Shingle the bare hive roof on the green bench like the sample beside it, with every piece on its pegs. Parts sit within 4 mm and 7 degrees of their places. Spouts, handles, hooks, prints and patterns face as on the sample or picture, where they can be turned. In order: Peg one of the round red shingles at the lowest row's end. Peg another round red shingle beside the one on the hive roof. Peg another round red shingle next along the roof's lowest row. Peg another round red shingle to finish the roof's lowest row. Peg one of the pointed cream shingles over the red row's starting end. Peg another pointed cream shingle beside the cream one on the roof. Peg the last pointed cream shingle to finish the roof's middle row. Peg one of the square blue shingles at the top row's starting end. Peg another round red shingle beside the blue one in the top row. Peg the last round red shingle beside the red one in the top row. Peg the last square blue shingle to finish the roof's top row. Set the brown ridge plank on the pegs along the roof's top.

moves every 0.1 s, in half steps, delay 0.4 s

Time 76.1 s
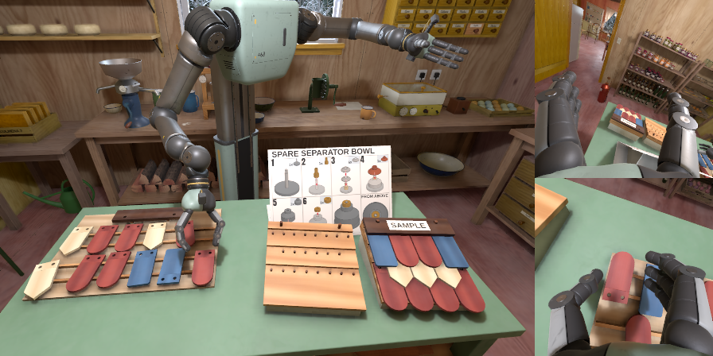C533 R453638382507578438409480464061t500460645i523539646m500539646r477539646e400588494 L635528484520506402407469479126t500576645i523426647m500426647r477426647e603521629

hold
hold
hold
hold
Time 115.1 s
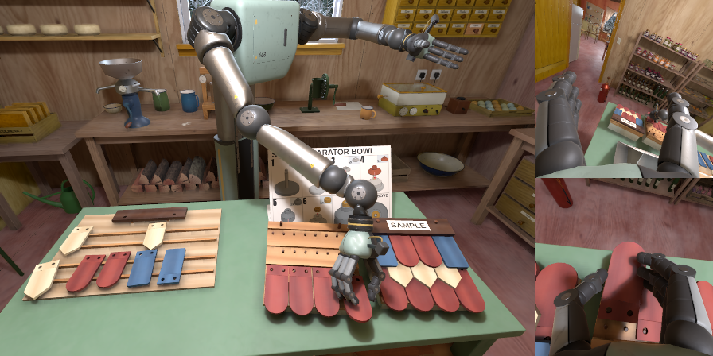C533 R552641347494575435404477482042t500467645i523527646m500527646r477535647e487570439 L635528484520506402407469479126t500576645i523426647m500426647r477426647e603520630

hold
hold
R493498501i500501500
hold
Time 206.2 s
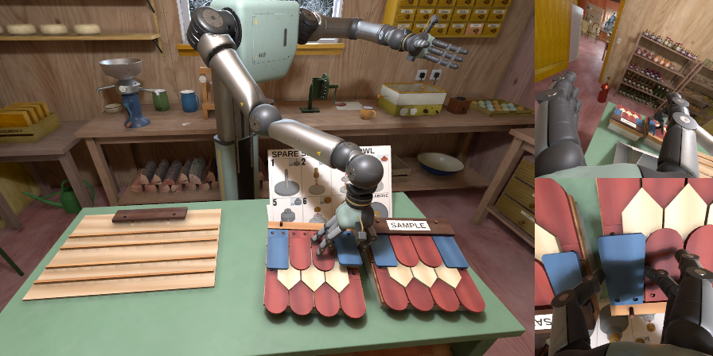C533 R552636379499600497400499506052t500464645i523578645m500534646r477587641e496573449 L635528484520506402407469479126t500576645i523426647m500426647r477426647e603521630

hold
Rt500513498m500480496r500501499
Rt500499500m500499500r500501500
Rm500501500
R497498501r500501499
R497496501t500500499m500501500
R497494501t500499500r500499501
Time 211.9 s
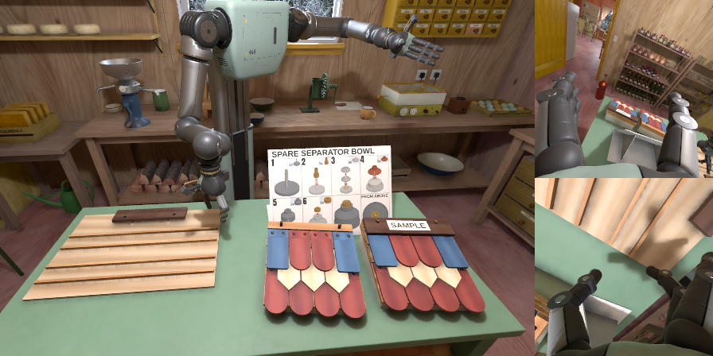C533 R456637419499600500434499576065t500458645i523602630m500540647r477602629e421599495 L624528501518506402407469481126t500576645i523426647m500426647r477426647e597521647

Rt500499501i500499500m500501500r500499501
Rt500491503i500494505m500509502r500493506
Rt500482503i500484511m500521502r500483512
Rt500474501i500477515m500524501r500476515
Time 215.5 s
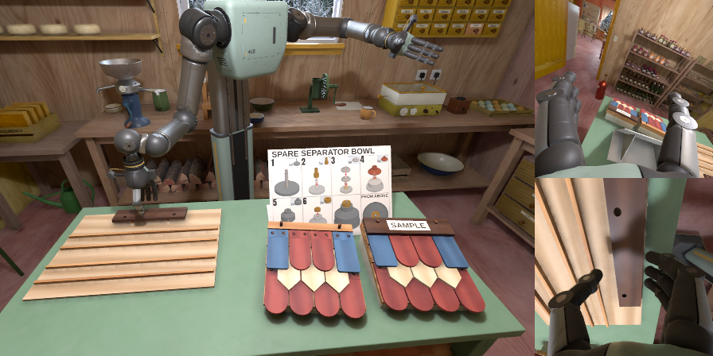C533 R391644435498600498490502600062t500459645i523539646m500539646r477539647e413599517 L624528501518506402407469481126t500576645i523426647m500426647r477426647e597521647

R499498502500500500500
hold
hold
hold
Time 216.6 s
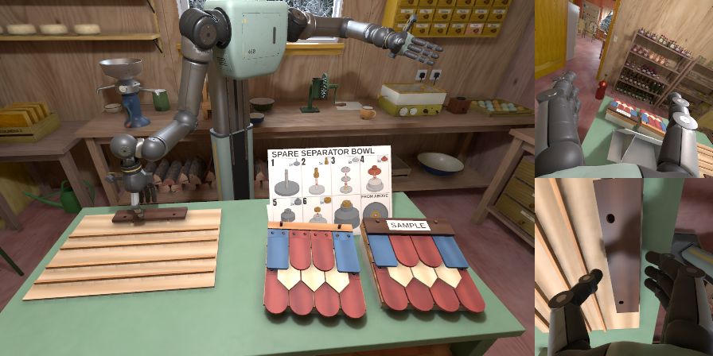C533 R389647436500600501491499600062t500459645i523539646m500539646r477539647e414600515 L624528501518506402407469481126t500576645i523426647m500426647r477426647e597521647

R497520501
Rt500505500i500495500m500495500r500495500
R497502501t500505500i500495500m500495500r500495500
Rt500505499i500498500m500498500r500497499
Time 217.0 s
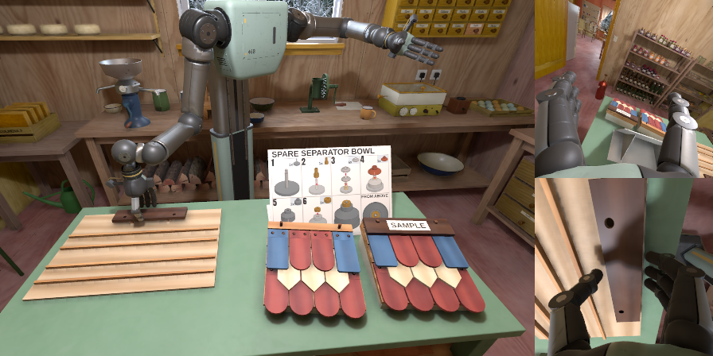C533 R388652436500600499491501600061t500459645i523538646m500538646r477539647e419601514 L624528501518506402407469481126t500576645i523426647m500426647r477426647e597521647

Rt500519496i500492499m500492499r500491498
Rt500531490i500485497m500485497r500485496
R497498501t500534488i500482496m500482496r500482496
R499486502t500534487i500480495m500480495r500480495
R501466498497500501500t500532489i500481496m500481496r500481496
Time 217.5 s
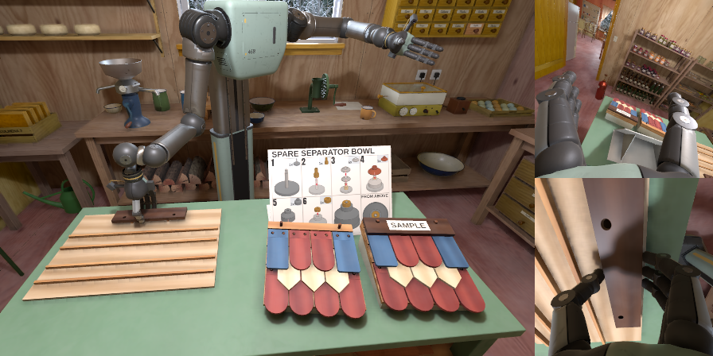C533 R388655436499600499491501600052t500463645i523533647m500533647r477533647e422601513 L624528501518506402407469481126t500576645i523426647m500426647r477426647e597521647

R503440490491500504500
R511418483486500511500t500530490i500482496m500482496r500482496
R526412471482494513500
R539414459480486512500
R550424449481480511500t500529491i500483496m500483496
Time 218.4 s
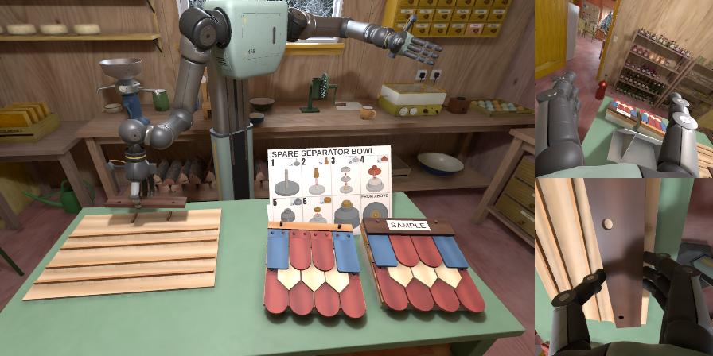C533 R394634429489598485485513598049t500466644i523533647m500533647r477533647e407597518 L624528501518506402407469481126t500576645i523426647m500426647r477426647e597521647

R575452441485470508500
R578456443487468507500
R582460445487464507500
R584462449489462508500
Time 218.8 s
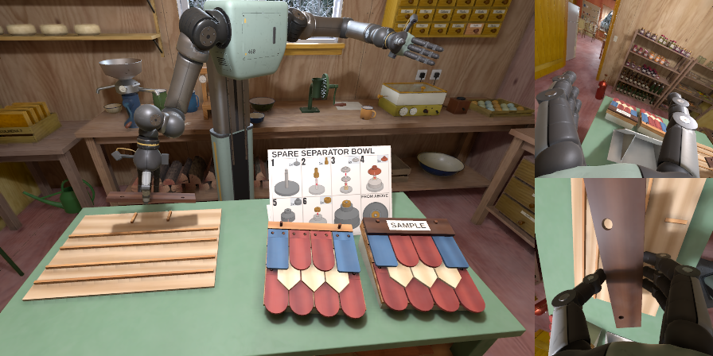C533 R408620416485594470466524591049t500466644i523533646m500533646r477533647e402595511 L624528501518506402407469481126t500576645i523426647m500426647r477426647e597521647

R586464454491462509500
R590466456494458508500
R592468459494456508500
R597470464495454511500
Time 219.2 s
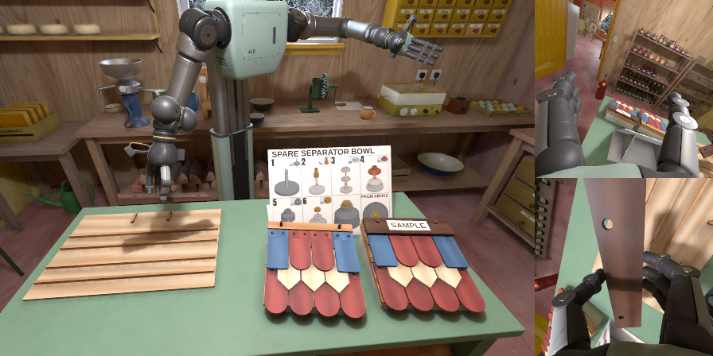C533 R425610403488590458444529577049t500466644i523533646m500533646r477533647e404594500 L624528501518506402407469481126t500576645i523426647m500426647r477426647e597521647

R598472467495452513500
R597474468497450514500
R599476474500446513500
R600478479503444517500
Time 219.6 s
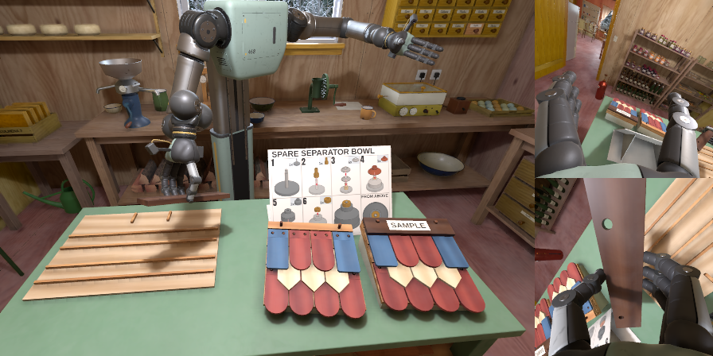C533 R445603393496587451421527555049t500466644i523533646m500533646r477533647e413595489 L624528501518506402407469481126t500576645i523426647m500426647r477426647e597521647

R603478483503440520500
R601482486506438519500
R599486490506436519500
R595490494508434520500
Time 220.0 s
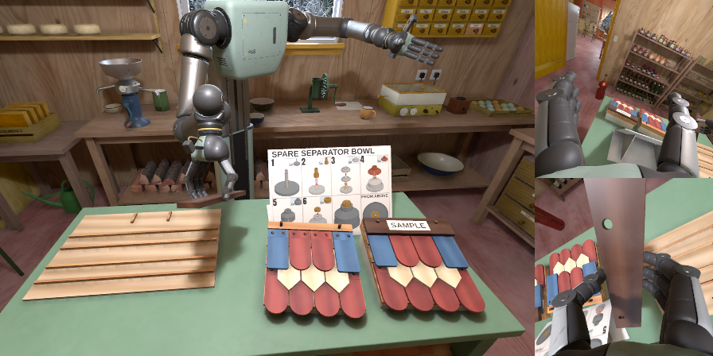C533 R467598386505586450404517521049t500466644i523533646m500533646r477533647e427594480 L624528501518506402407469481126t500576645i523426647m500426647r477426647e597521647

R591494497510436521500
R586500499512436520500
R585508501514436521500
R580516501515436519500
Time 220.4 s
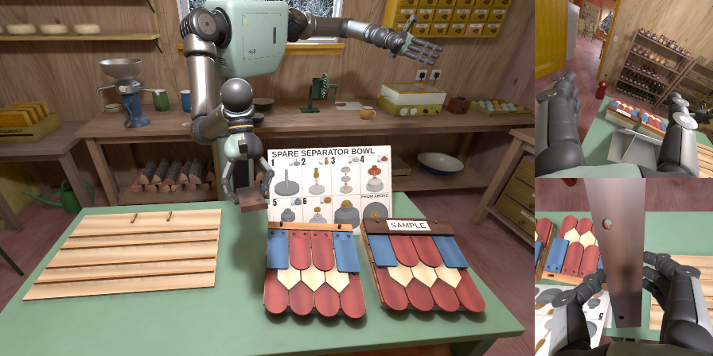C533 R490595382512590458403502475049t500466644i523533646m500533646r477533647e445590472 L624528501518507402407469481126t500576645i523426647m500426647r477426647e597521647

R578524501516436517500
R572536503519438516500
R568550503521438515500
R554566505520444513500
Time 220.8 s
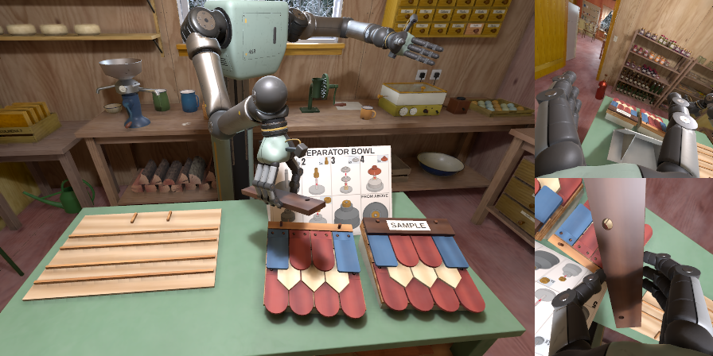C533 R510595382514596474427492432049t500466644i523533646m500533646r477533647e462583466 L624528501518506402407469481126t500576645i523426647m500426647r477426647e596521647

R540574505520452510500
R523576507517468506500
R510572507513484505500
R501566507510494503500
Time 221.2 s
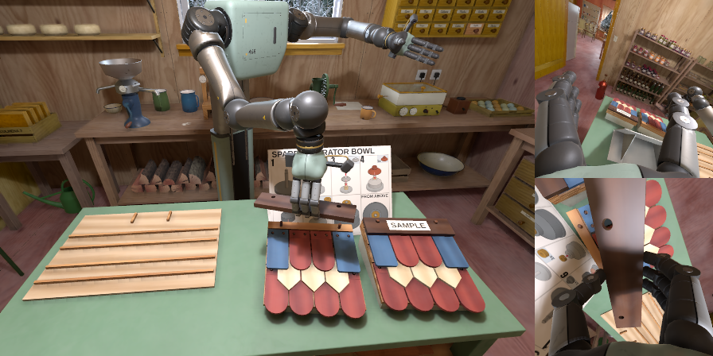C533 R525602383509599491462495408049t500466644i523533646m500533646r477533647e477571461 L624528501518506402407469481126t500576645i523426647m500426647r477426647e596521647

R498548504506498501500
R495532504
R494514504
hold
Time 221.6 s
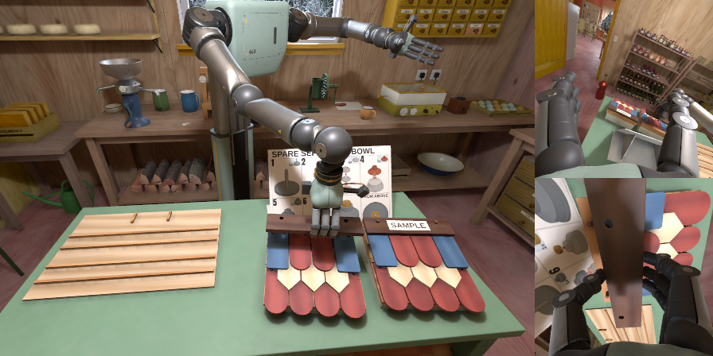C533 R534621384501600509493509401049t500466644i523533646m500533646r477533647e483558455 L625528501518506402407469481126t500576645i523426647m500426647r477426647e596520647

hold
hold
hold
hold
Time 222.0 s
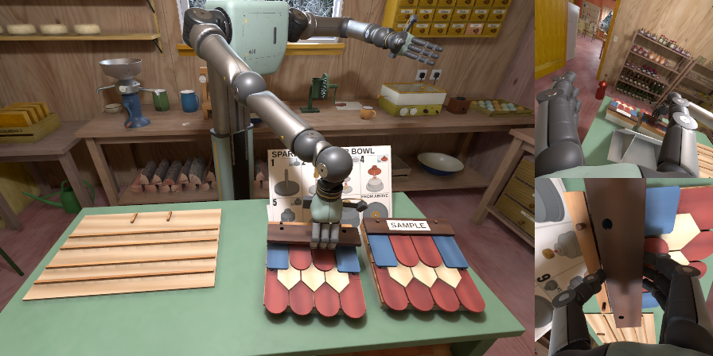C533 R534629385500599512494512401049t500466644i523533646m500533646r477533647e485550451 L624528501518506402407469481126t500576645i523426647m500426647r477426647e596520647

hold
hold
Rt500528492r500483497
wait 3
R498496513
R497494523
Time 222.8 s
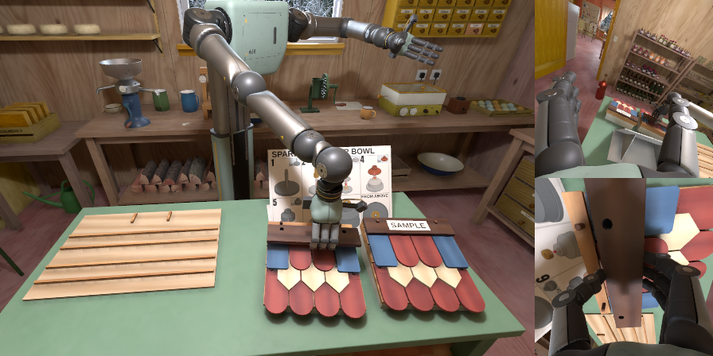C533 R534629384501599512494512401049t500466644i523533646m500533646r477533647e485550451 L624528501518506402407469481126t500576645i523426647m500426647r477426647e596520647

R493494539
R494492546498500499500
R497494541
R498496530
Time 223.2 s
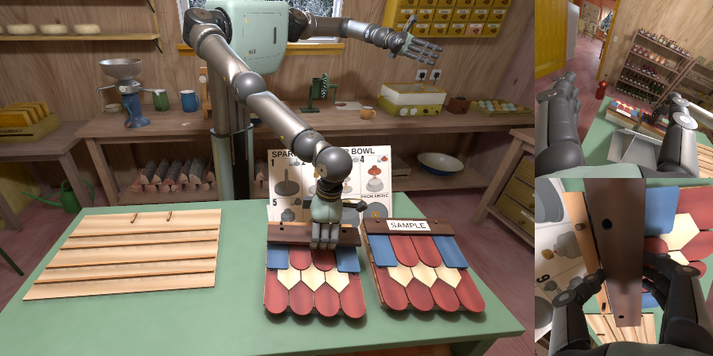C533 R534629385501599512494512401049t500466645i523533646m500533646r477533647e484552452 L624528501518506402407469481126t500576645i523426647m500426647r477426647e596520647

R498504517
R496512507
R496516503
R495518504
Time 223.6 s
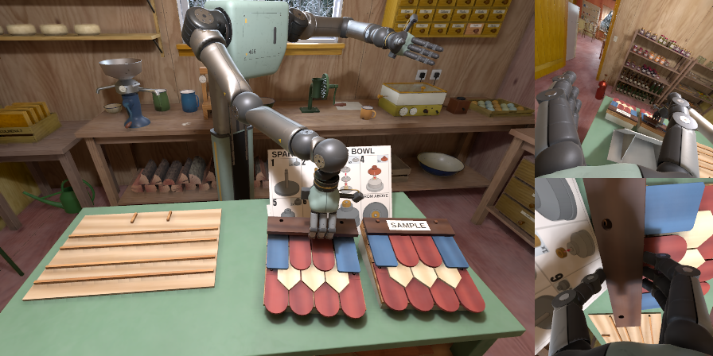C533 R534628392501599511494511401049t500466645i523533646m500533646r477533647e482568462 L624528501518506402407469481126t500576645i523426647m500426647r477426647e596520647

R495524504r500484496
R496528507t500528492
R496526507t500528491i500485497m500485497
R495526506t500529491
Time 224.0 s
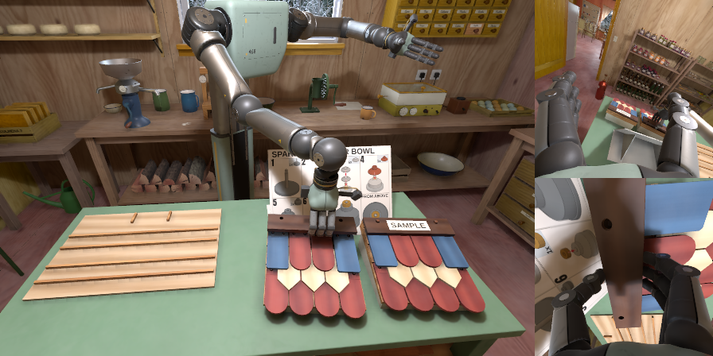C533 R534629395501599511494511401049t500466644i523533646m500533646r477533647e482570464 L624528501518506402407469481126t500576645i523426647m500426647r477426647e596520647

hold
Rt500531490i500483497m500483497r500483497
hold
Rr500482496
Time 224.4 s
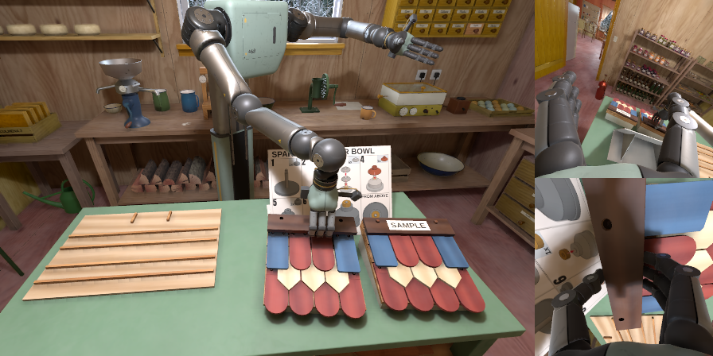C533 R534630395501599511494511401049t500465644i523533646m500533646r477533646e482569463 L624528501518506402407469481126t500576645i523426647m500426647r477426647e597521647

hold
hold
R495512504
R496500500
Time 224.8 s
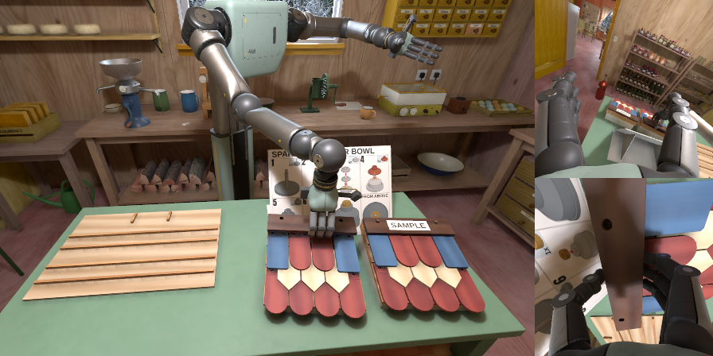C533 R534630395501599511494511401049t500466644i523533646m500533646r477533646e482569463 L624528501518506402407469481126t500576645i523426647m500426647r477426647e597521647

R494494481495500502500
R493488465489502499500
R494488463489502499500
R496496473492500498500
R496500487496500500500
hold
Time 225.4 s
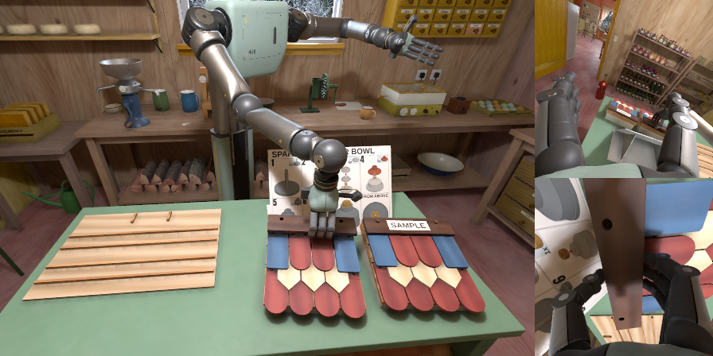C533 R534630395501599511494511401049t500466644i523533646m500533646r477533646e482569463 L625529501518506402407469481126t500576645i523426647m500426647r477426647e597521647

hold
hold
hold
hold
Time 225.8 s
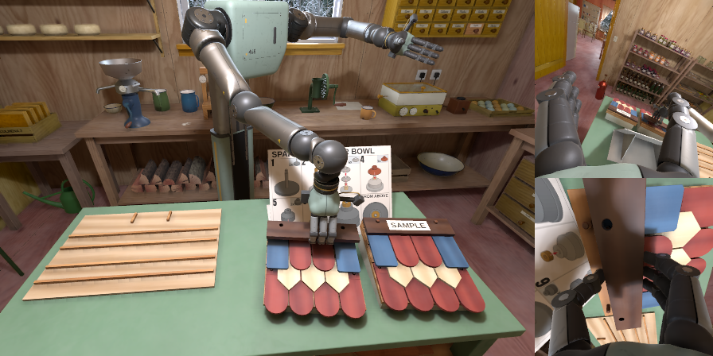C533 R534629388501600504493504400049t500466644i523533647m500533647r477533646e481566460 L624528501518506402407469481126t500576645i523426647m500426647r477426647e596520647

hold
R495498502
R494498504
hold
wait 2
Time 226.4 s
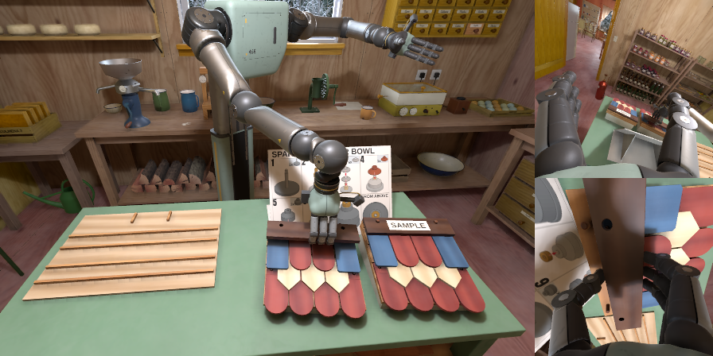C533 R534629387501600504493504400049t500466644i523533647m500533647r477533646e481566460 L624528501518506402407469481126t500576645i523426647m500426647r477426647e596520647

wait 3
R499496511
R500494522501500498500
R499496533
R500496536
R500504527
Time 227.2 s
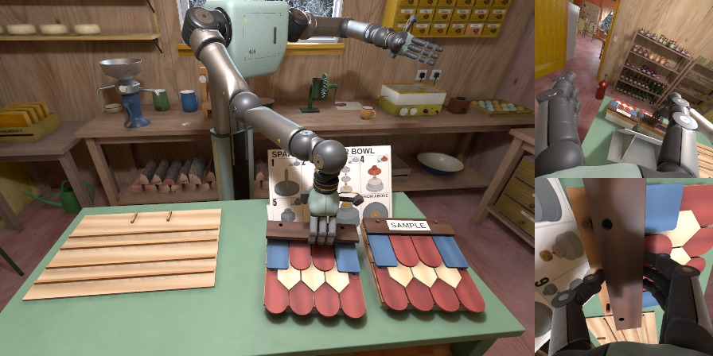C533 R533629388501600504493504400049t500466644i523533647m500533647r477533646e481567460 L624528501518506402407469481126t500576645i523426647m500426647r477426647e596520647

R498512513
R498516504
R496516503
R496512503t500530490i500483496m500483496r500483496
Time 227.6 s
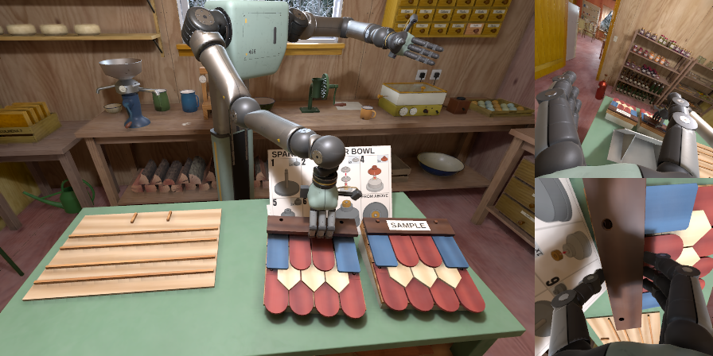C533 R534628393502600504493505400049t500466644i523533647m500533647r477533646e480572465 L624528501518506402407469481126t500576645i523426647m500426647r477426647e596520647

R495512504
hold
R496502503
hold
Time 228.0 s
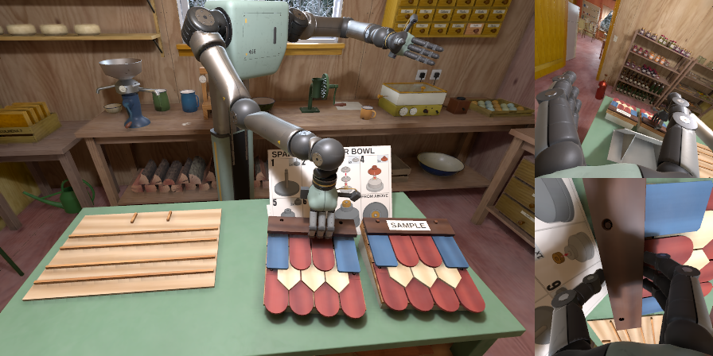C533 R535632395501600504493505400049t500466644i523533647m500533647r477533646e480574466 L625528501518506402407469481126t500576645i523426647m500426647r477426647e596521647

R497498501
hold
hold
Rt500516497i500491499m500491499r500491499
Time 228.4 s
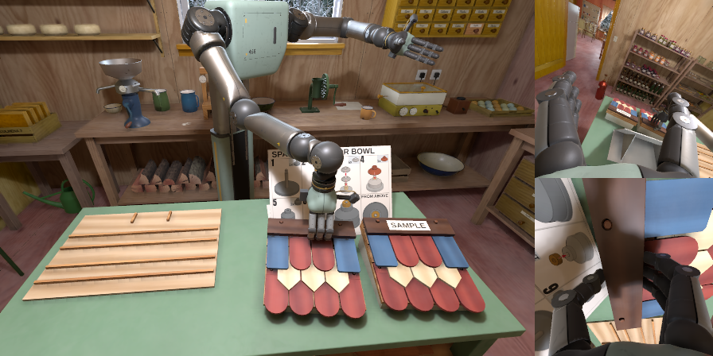C533 R534634396501600504493505400049t500466644i523533647m500533647r477533646e480574467 L624528501518506402407469481126t500576645i523426647m500426647r477426647e596520647

R497496501t500499500i500499500m500499500r500499500
Ri500501500m500501500r500501500
hold
R497496501t500500499i500501500m500501500r500501500
R497494501i500501500m500501500r500501500
R496484500t500496500i500504500m500504500r500504500
R496468500t500498500i500502500m500502500r500502500
R494446490496500500500t500495501i500505500m500505500r500505500
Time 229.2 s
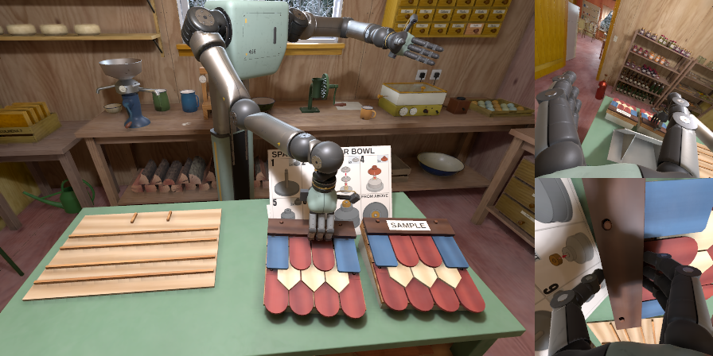C533 R535633396501600505493505400053t500463644i523535647m500535647r477535647e480574467 L624528501518506402407469481126t500576645i523426647m500426647r477426647e596520647

R489430481493498496500t500493501i500507500m500507500r500507500
R471436483486500488500t500490501i500510500m500510500r500510500
R452450489480500481500t500488501i500511500m500511500r500511500
R437468500479500480500t500487500i500512500m500512500r500511500
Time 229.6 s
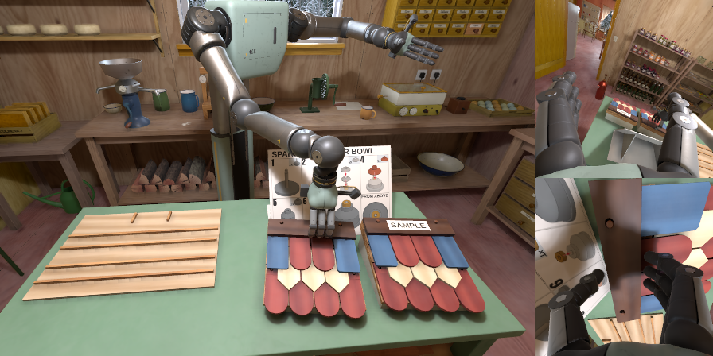C533 R534628395501600504493504400058t500461644i523537647m500537647r477537647e480574467 L624528501518506402407469481126t500576645i523426647m500426647r477426647e596520647

R432480506479500480500t500487500i500512500m500512500r500512500
R432492510480500483500t500487500i500512500m500512500r500512500e469548561
R436498510484502487500t500490499i500509499m500509499r500510499e477538554
R451508509490502493500
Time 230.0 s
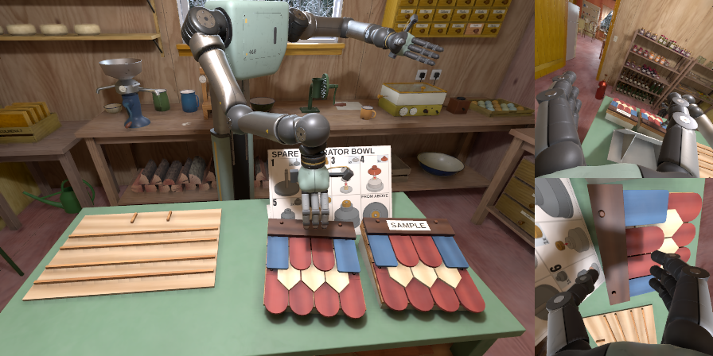C533 R528616392511599492494493400079t500451645i523548647m500548647r477548647e475580470 L625528501518506402407469481126t500576645i523426647m500426647r477426647e596521647

R467512503496500498500
R482508500t500498500i500501500m500501500r500501500
hold
hold
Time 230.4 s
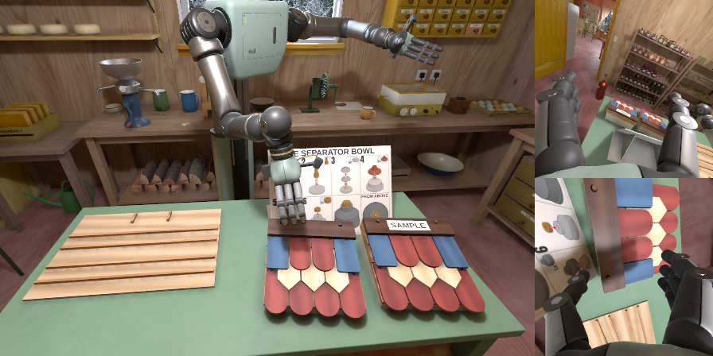C533 R514614394522595478491480403105t500438645i523561647m500561647r477561647e468591483 L624528501518506402407469481126t500576645i523426647m500426647r477426647e596521647

hold
hold
hold
R498498499
R501500498
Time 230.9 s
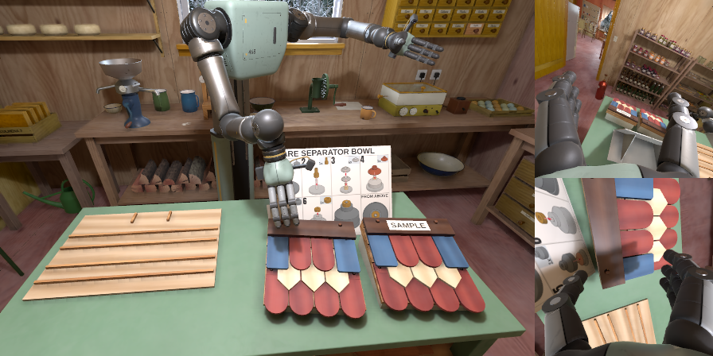C533 R512616394522595477492479403110t500435645i523563646m500563646r477563646e466593485 L624528501518506402407469481126t500576645i523426647m500426647r477426647e596521647

hold
hold
R496498500
hold
hold
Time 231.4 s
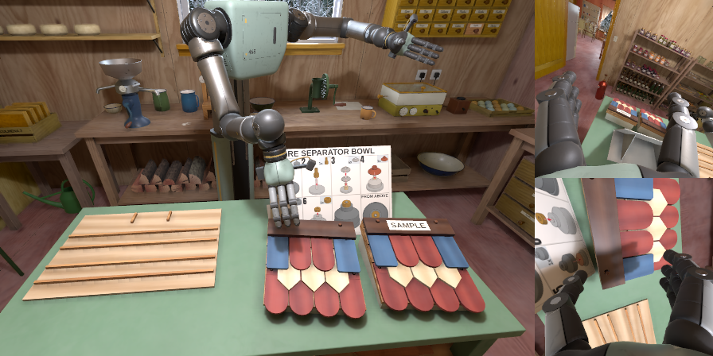C533 R512616394522595478492479403110t500435645i523563647m500563646r477563646e466592485 L624528501518506402407469481126t500576645i523426647m500426647r477426647e596521647

hold
hold
hold
hold
hold
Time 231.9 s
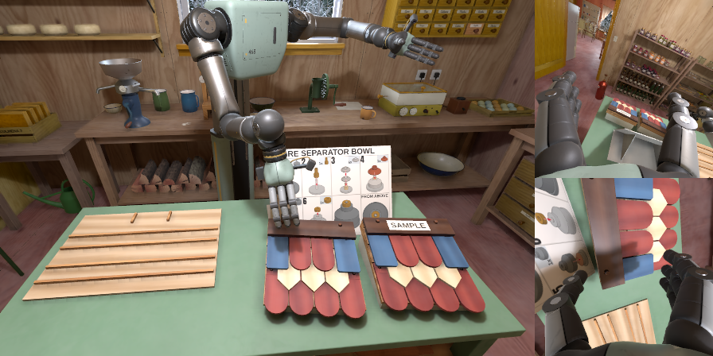C533 R512616394522595477492479403110t500435645i523563647m500563646r477563646e466592485 L624528501518506402407469481126t500576645i523426647m500426647r477426647e596521647

hold
hold
hold
hold
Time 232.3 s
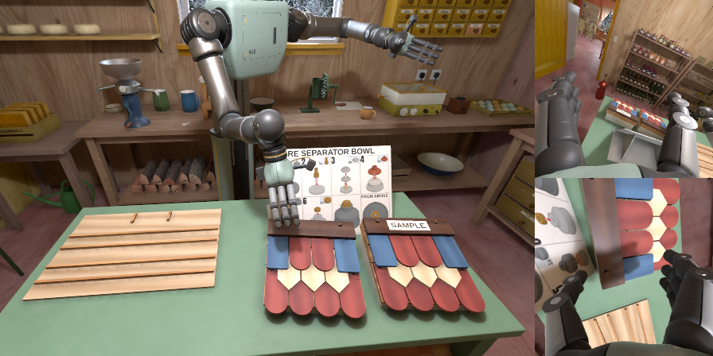C533 R512616394522595477492479403110t500435645i523563647m500563646r477563646e466592485 L624528501518506402407469481126t500576645i523426647m500426647r477426647e596521647

hold
hold
hold
hold
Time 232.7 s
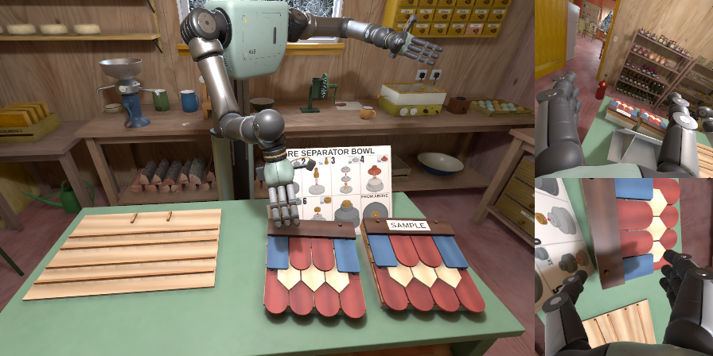C533 R512616394522595477492479403110t500435645i523563647m500563646r477563646e466592485 L624528501518506402407469481126t500576645i523426647m500426647r477426647e596521647

done
